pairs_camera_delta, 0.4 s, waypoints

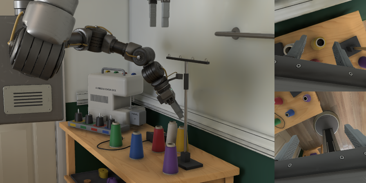R 68 -216 1292, 0 99 17, 27 16 -95, 110. L 181 93 1715, 56 83 8, -9 16 -98, 63. Base. Camera 544, 0 -99 -17

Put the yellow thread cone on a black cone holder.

R: position x=+0 y=+0 z=+0 | L: position x=+7 y=+54 z=+2 rotation rx=+0.1 ry=+4.7 rz=-1.3
